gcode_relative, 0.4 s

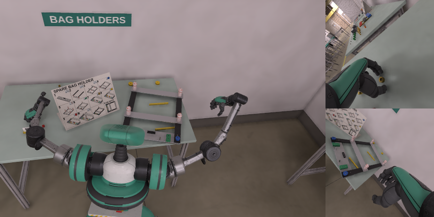R 474 -523 356, 0 1 -100, 83 56 1, 45, tips 15 17 124, 21 76 125, 4 76 125, -13 77 122, -28 79 109. L 506 687 15, 0 0 -100, 26 -97 0, 36, tips 14 -21 124, 24 -72 126, 6 -72 126, -10 -40 66, -22 -39 59. Base. Camera -580 -136 1401, 70 -4 -72, 6 -99 11

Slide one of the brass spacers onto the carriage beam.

T2 G91 G1 X0.0 Y0.0 Z0.0 A0.0 B0.0 C0.0 S14.7
T2 M100 (thumb) -0.1 -9.5 0.5
T2 M100 (index) 0.1 12.9 0.1
T2 M100 (middle) 0.7 11.9 -0.2
